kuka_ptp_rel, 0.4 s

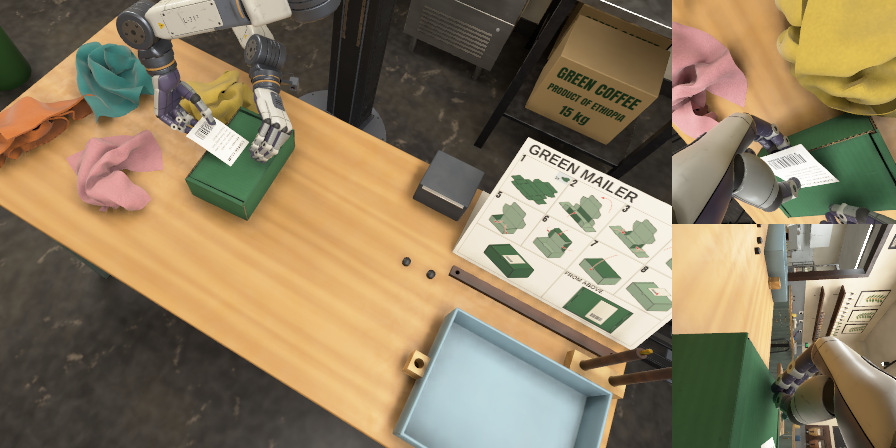R joints 29 1 -61 85 -9 -34 -16, 563 181 88, 79 6 -61, 13 96 26, 0, tips 14 41 123, 21 51 126, 4 50 125, -13 51 121, -28 53 109. L joints 84 -5 -111 53 78 -85 -9, 592 46 115, -10 84 -54, -39 46 80, 25, tips 15 -27 124, 24 -67 125, 6 -68 125, -10 -40 66, -21 -39 60. Torso joints 753. Base. Camera 930 590 884, -38 -21 -90, -60 80 7

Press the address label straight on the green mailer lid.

R: PTP_REL {A1 2.09, A2 0.67, A3 -0.09, A4 3.82, A5 2.96, A6 -4.17, A7 -1.02}
L: PTP_REL {A1 0.88, A2 7.02, A3 4.03, A4 9.52, A5 -3.55, A6 -3.13, A7 1.92}
L: SET_middle({middle_x 0.0, middle_y 1.1, middle_z 0.0})
SET_torso({t1 1.0})
